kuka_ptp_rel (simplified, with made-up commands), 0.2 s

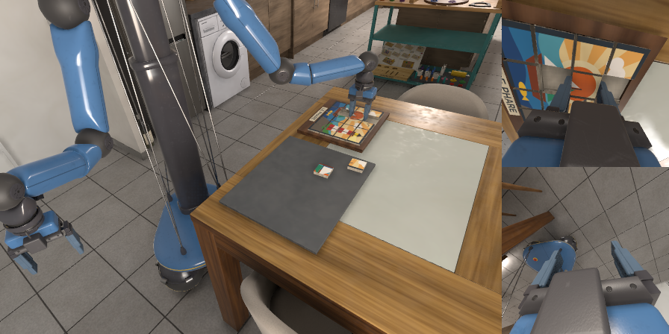R joints 33 16 99 0 -115 -33, 445 -457 855, 0 0 -100, 0 -100 0, 94. L joints 64 26 71 0 -97 50, 306 676 787, 0 0 -100, 91 40 0, 49. Torso joints 653. Base. Camera 1068 -208 1452, -69 33 -64, 49 87 -8

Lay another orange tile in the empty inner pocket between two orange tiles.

L: PTP_REL {A1 -0.03, A2 0.02, A3 -0.06, A4 -0.05, A5 0.06, A6 0.03}
L: GRIP(66.3)
